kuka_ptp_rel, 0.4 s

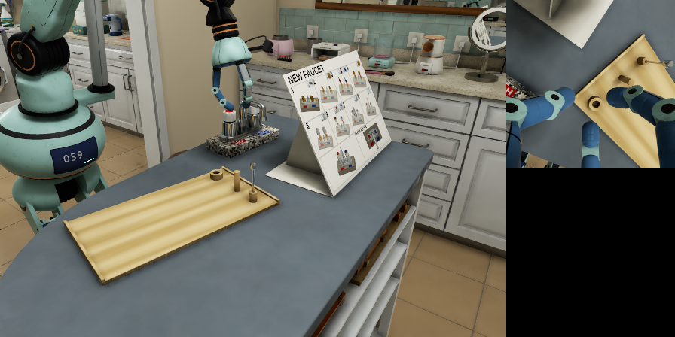R joints -20 26 84 -13 48 109, 573 178 1030, 28 -3 -96, 13 -99 6, 35, tips 0 -26 147, 22 13 146, -22 13 147. Torso joints 266. Camera 1140 -494 1292, -55 70 -45, 79 62 0

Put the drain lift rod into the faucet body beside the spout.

PTP_REL {A1 7.58, A2 5.17, A3 -6.09, A4 2.47, A5 -3.36, A6 -18.66}
GRIP(35.0)
